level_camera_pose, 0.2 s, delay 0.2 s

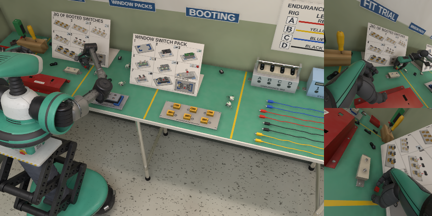R -571 1323 1547, 1 100 0, -75 1 66, 16, tips 15 25 125, 15 67 125, 7 44 74, -10 40 66, -22 39 59. L -883 1196 1501, 77 56 -29, -35 0 -94, 41, tips 15 -8 124, 15 -85 126, 6 -43 74, -10 -40 66, -21 -39 60. Base. Camera 1338, -4 75 66, 100 6 0
R357831637501600500425501566016t500500500i500500500m500500500r500500500l500500500 L279799625577556471465500406041t500500500i500500500m500500500r500500500l500500500 B500500500

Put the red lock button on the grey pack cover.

R357830637501600500425501566002t500510500i501490501m500499500l501500500 Li499500500
